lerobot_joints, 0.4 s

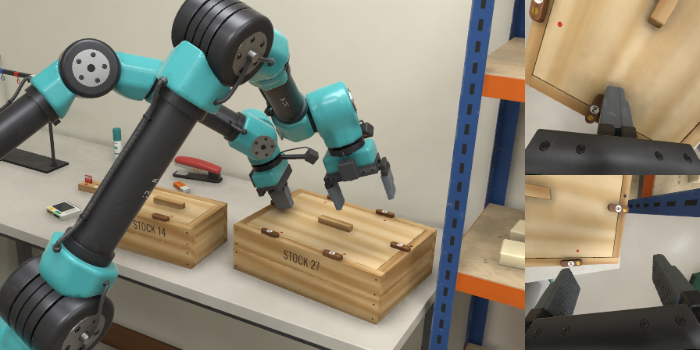R joints 7 20 111 -56 47 -163, 586 -460 244, 18 -33 -93, 20 -91 36, 94. L joints -37 62 73 -18 36 149, 694 -227 131, 24 -29 -93, -96 -20 -19, 0. Camera -624 -930 801, 80 46 -38, 51 -86 2
{"right_j1.pos": 6.9, "right_j2.pos": 19.6, "right_j3.pos": 111.1, "right_j4.pos": -55.9, "right_j5.pos": 46.7, "right_j6.pos": -163.5, "right_grip.pos": 100, "left_j1.pos": -37.2, "left_j2.pos": 62.3, "left_j3.pos": 73.4, "left_j4.pos": -18.3, "left_j5.pos": 35.8, "left_j6.pos": 148.6, "left_grip.pos": 0}

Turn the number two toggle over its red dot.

{"right_j1.pos": 6.9, "right_j2.pos": 19.6, "right_j3.pos": 111.0, "right_j4.pos": -55.9, "right_j5.pos": 46.7, "right_j6.pos": -163.5, "right_grip.pos": 100, "left_j1.pos": -37.2, "left_j2.pos": 62.1, "left_j3.pos": 73.3, "left_j4.pos": -18.0, "left_j5.pos": 36.0, "left_j6.pos": 148.4, "left_grip.pos": 0}
